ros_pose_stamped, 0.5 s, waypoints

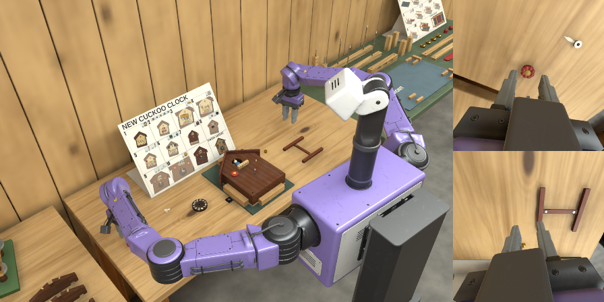R 628 -275 967, -1 0 -100, -95 -31 1, 29. L 526 512 894, 0 0 -100, -91 -41 0, 39. Base. Camera -460 726 2031, 65 -41 -64, -57 -82 -5
right_pose: {position: {x: 0.6280, y: -0.2751, z: 0.9667}, orientation: {x: 0.811, y: -0.586, z: -0.004, w: 0.000}}
right_gripper: {position: 0.0292}
left_pose: {position: {x: 0.5260, y: 0.5124, z: 0.8942}, orientation: {x: 0.840, y: -0.542, z: 0.000, w: 0.002}}
left_gripper: {position: 0.0391}
base: {forward: 0.0000, left: 0.0000, turn_left: 0.000}

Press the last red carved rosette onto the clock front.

right_pose: {position: {x: 0.6281, y: -0.2752, z: 0.9667}, orientation: {x: 0.811, y: -0.586, z: -0.004, w: 0.000}}
left_pose: {position: {x: 0.5274, y: 0.5143, z: 0.8656}, orientation: {x: 0.847, y: -0.531, z: 0.000, w: -0.005}}
base: {forward: -0.0001, left: 0.0000, turn_left: 0.000}
